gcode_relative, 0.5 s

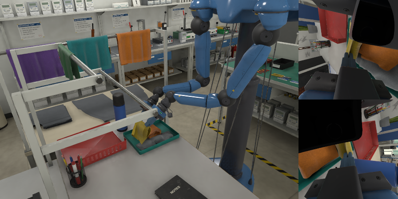R 517 -256 95, 77 17 -62, 64 -11 76, 2. L 518 -153 113, 77 -3 -64, -64 10 -76, 3. Base. Camera 1033 823 834, -43 -78 -45, -86 50 -5

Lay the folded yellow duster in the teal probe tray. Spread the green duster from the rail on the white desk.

T1 G91 G1 X-7.6 Y-1.1 Z-4.1 A0.3 B2.8 C0.3 S0.0
T2 G91 G1 X-8.5 Y-0.7 Z-4.2 A0.5 B2.3 C0.3 S0.5
